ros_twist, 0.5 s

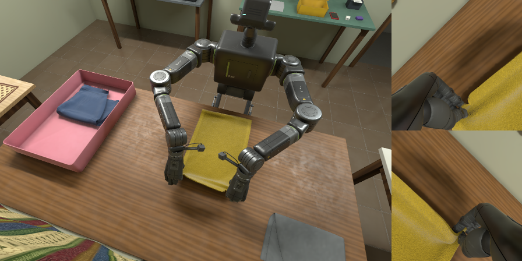R 677 -136 42, -19 0 -98, 97 14 -19, 0, tips 8 60 114, 21 51 125, 3 67 129, -12 81 122, -27 83 109. L 684 99 46, -19 0 -98, -98 10 19, 0, tips 19 -38 125, 21 -53 126, 3 -49 127, -13 -47 121, -28 -49 109. Base. Camera 972 16 870, -55 -16 -82, -31 95 2

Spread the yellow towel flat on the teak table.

right_twist: {linear: {x: 0.022, y: 0.001, z: -0.026}, angular: {x: 0.00, y: 0.03, z: 0.00}}
right_gripper: {position: 0.000}
right_thumb: {thumb_x: 0.000, thumb_y: 0.000, thumb_z: 0.000}
right_index: {index_x: 0.000, index_y: 0.000, index_z: 0.000}
right_middle: {middle_x: 0.000, middle_y: 0.000, middle_z: 0.000}
right_ring: {ring_x: 0.000, ring_y: 0.000, ring_z: 0.000}
right_little: {little_x: 0.000, little_y: 0.000, little_z: 0.000}
left_twist: {linear: {x: 0.021, y: 0.001, z: -0.028}, angular: {x: 0.00, y: 0.03, z: 0.00}}
left_gripper: {position: 0.000}
left_thumb: {thumb_x: 0.000, thumb_y: 0.000, thumb_z: 0.000}
left_index: {index_x: 0.000, index_y: 0.000, index_z: 0.000}
left_middle: {middle_x: 0.000, middle_y: 0.000, middle_z: 0.000}
left_ring: {ring_x: 0.000, ring_y: 0.000, ring_z: 0.000}
left_little: {little_x: 0.000, little_y: 0.000, little_z: 0.000}
cmd_vel: {linear: {x: 0.000, y: 0.000}, angular: {z: 0.000}}
